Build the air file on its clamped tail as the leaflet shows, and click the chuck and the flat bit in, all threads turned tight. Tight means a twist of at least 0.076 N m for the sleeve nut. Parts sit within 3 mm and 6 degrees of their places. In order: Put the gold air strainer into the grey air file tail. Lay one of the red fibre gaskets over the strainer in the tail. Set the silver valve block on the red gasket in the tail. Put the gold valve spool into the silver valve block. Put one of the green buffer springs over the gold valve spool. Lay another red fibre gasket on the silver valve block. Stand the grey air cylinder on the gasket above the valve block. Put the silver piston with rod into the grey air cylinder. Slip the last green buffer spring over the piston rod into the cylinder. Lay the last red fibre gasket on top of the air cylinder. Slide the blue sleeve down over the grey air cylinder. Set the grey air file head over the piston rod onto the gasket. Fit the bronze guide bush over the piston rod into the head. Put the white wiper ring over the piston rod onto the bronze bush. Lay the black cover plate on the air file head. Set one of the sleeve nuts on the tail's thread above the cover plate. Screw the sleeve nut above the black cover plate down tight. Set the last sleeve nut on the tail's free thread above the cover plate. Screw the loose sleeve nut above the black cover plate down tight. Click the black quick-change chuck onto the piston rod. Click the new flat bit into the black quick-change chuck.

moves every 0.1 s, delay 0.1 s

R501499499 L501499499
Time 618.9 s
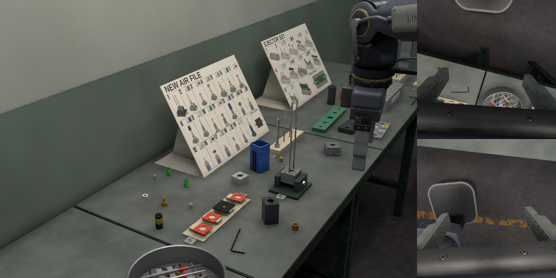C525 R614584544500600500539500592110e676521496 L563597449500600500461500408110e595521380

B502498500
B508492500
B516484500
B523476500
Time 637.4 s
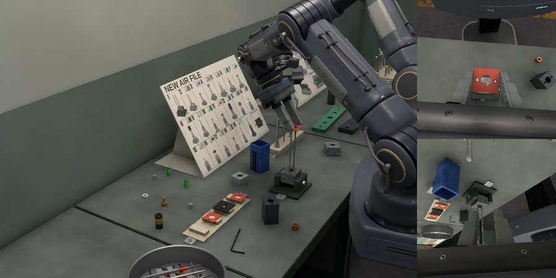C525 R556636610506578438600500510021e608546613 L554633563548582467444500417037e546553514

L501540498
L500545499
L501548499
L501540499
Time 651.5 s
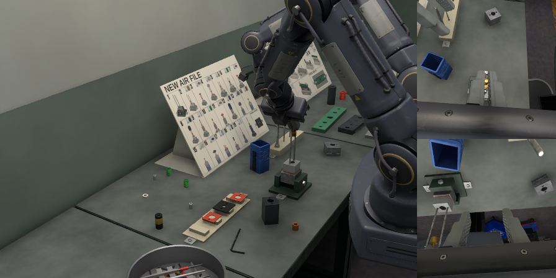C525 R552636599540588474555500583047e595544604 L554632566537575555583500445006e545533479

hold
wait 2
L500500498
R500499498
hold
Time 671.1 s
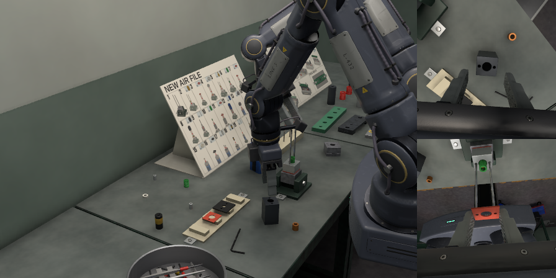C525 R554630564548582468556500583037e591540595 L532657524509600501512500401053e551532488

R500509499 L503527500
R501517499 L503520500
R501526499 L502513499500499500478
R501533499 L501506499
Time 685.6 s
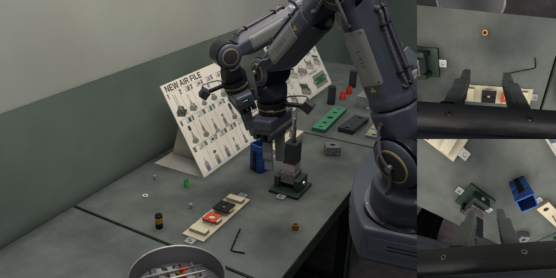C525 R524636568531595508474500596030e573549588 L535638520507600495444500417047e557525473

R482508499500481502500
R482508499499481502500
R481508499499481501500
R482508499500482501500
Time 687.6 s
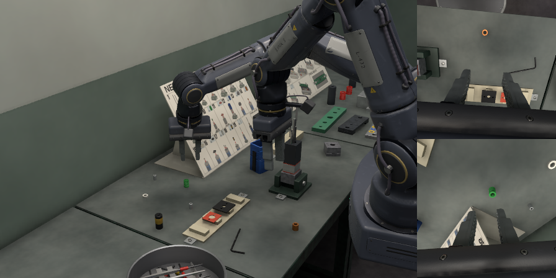C525 R481656567497597526401500488030e553576577 L535637520507600495444500417047e557525473

R497515503
hold
R501499501500500500500
hold
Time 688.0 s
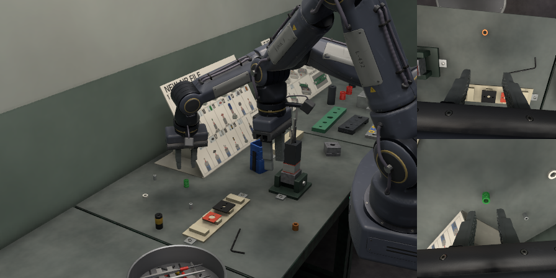C525 R478662568495597525402500481030e552580577 L535638520507600495444500417047e557525473

hold
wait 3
R502499500
hold
hold
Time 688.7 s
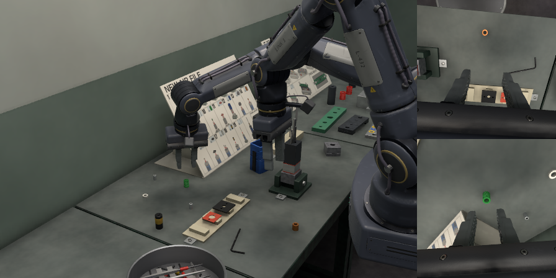C525 R479662568495597525402500481030e552580577 L535638520507600495444500417047e557525473

R501499500
hold
R500504501
R499513502
R499521504
R500525506
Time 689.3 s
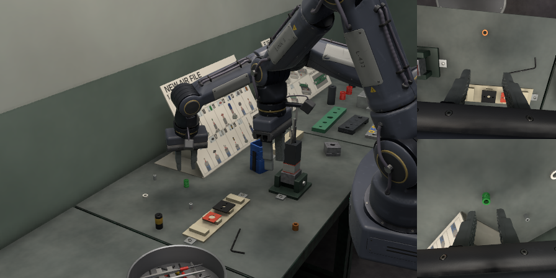C525 R478665569495597525402500481030e552582577 L535638520507600495444500417047e557525473

R500523506
R500515504
R500508502
R501503501
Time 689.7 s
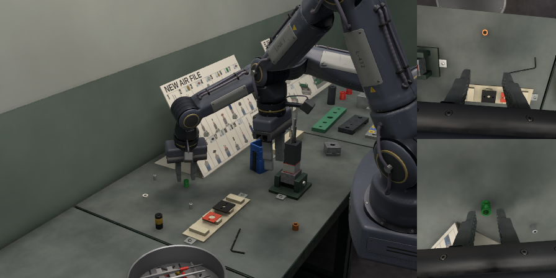C525 R478674571495597525402500481030e550587577 L535638520507600495444500417047e557525473

hold
R501499500500500500480
hold
hold
hold
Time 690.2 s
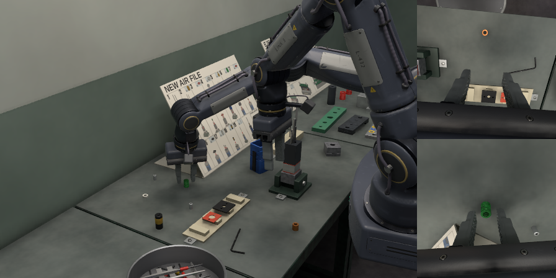C525 R478675571495597525402500481030e550588577 L535638520507600495444500417047e557525473

hold
hold
hold
hold
R501485500500500500495
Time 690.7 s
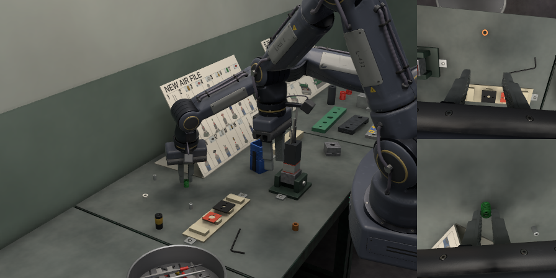C525 R478675571495597525402500481014e550588577 L535638520507600495444500417047e557525473

R504471500500501500500
R516465499500504500500
R529466499500508500500e515466517
R538467499500511500500
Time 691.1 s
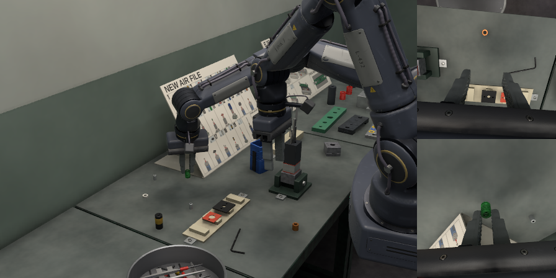C525 R480666571496597525401500483014e553580579 L535638520507600495444500417047e557525473

R542469499500513500500
R545469498500513499500
R545470498499513499500
R544470498499513499500
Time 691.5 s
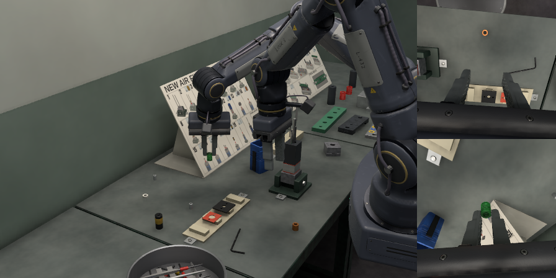C525 R498652570500597526400499501014e562563586 L535638520507600495444500417047e557525473

R544469498500513499500
R544470498500513499500e528472509
R544470498500513500500e530474509
R544470498500513500500
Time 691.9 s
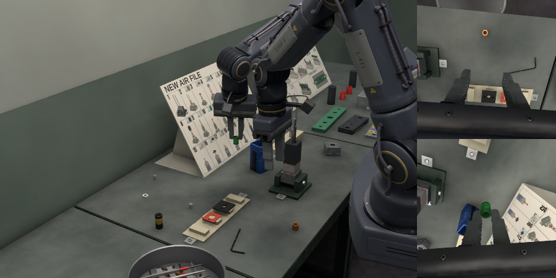C525 R516639569505597525402500520014e575548589 L535638520507600495444500417047e557525473

R545469497500513499500
R544470497500513499500
R544470497500513499500
R544469497500514499500
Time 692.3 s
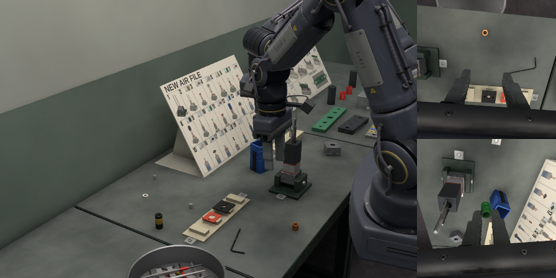C525 R535626567509597524408499538014e591537590 L535638520507600495444500417047e557525473

R542472497499513499500
R531489498499509500500
R518506499500505500500
R508508499
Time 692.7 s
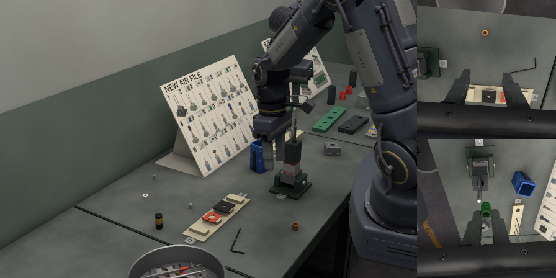C525 R552617566513597521416500554014e606529589 L535637520507600495444500417047e557525473

hold
hold
hold
R501503498
R501507498
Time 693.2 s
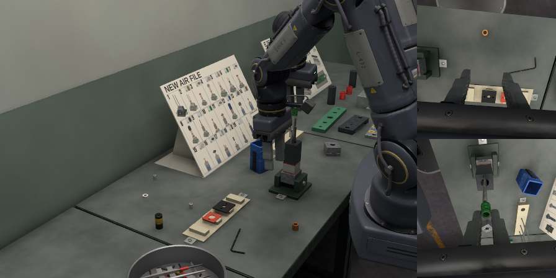C525 R554619566514597521417500555014e607529589 L535638520507600495444500417047e557525473

R501507498
R501506499
hold
hold
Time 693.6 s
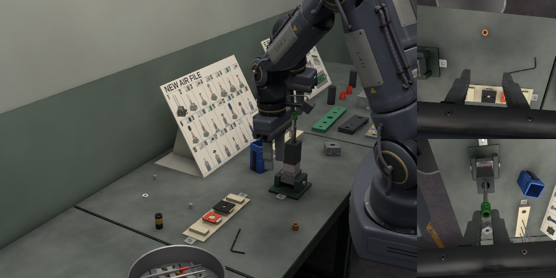C525 R554622565514597521417500555014e605529589 L535638520507600495444500417047e557525473

hold
R501500499
hold
hold
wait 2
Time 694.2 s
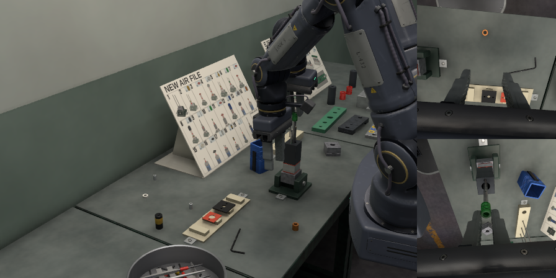C525 R554622565514597521417500555014e605529589 L535638520507600495444500417047e557525473

hold
R501510500
R501522500
R500530500
R500532500
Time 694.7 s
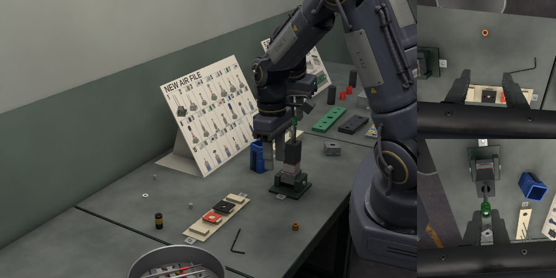C525 R554627565514597521417500555014e602531590 L535638520507600495444500417047e557525473

R501527499
R501519499
R501513500
R501509500
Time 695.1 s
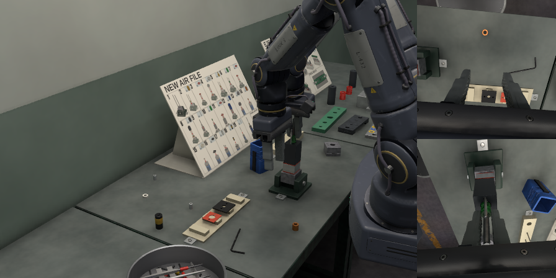C525 R554639565514597521417500555014e595535590 L535638520507600495444500417047e557525473

hold
R501501499
hold
hold
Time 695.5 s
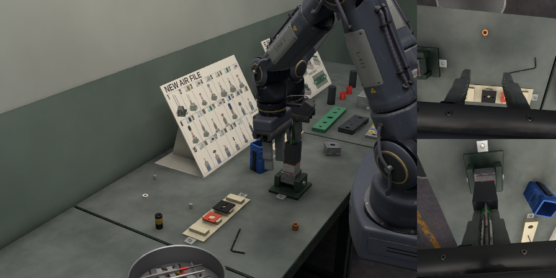C525 R554642565514597521417500555014e593535591 L535638520507600495444500417047e557525473

hold
hold
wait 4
R501499500500500500510 L489505500499500498500
L476511501498500496500
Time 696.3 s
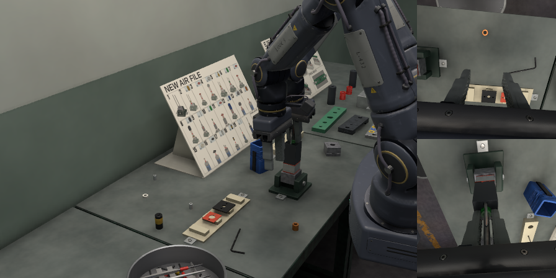C525 R554642565514597521417500555014e593535591 L534638520508600495444500417047e557525473

L467516503497500495500
L462518503496500495500
L460519503496500494500
R500498497 L460519503497500494500
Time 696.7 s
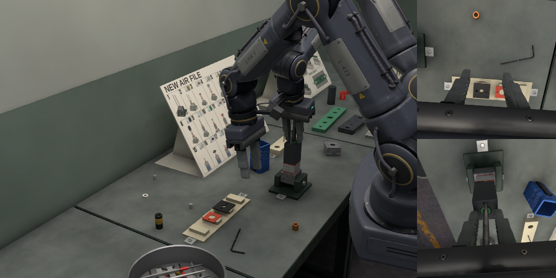C525 R554642565514597521417500555024e593535591 L519645522515598489444500417047e546533481

R494492488e493503499 L460518503497500495500
R489483480 L460518503496500495500
R489471481500501500500 L460520503496500494500
R494461489500502500537 L464521502497500495500
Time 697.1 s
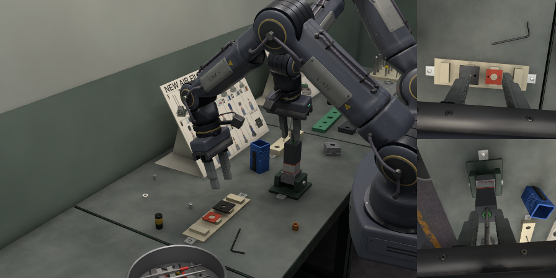C525 R550636560514597521417500556024e591536590 L501653524524596484444500417047e532547489

R503457504501504499500 L479521500498500497500
R513458518501508499500 L495520498
R520470530501513499500 L501512498
R524483538502517499500
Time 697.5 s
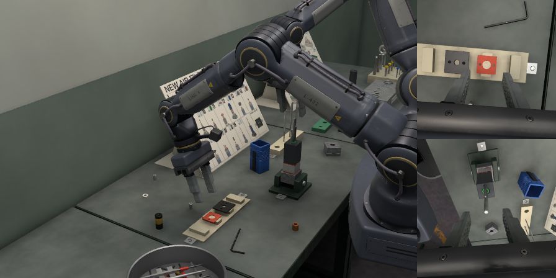C525 R552619564517596520422500563054e602530588 L493663525529594481444500417047e524561494

R526493542502518498500
R525498542502518498500 L501499500
R525500541501518498500
R526500541501518498500
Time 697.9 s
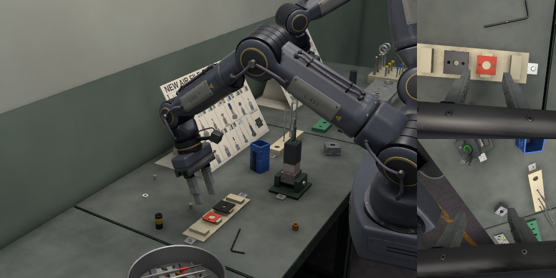C525 R564616582524596517443500582061e617526590 L493663525529594481444500417047e524561494

R526504541502518497500
R525511540502518497500
R524521538501517498500
R522529534501515498500
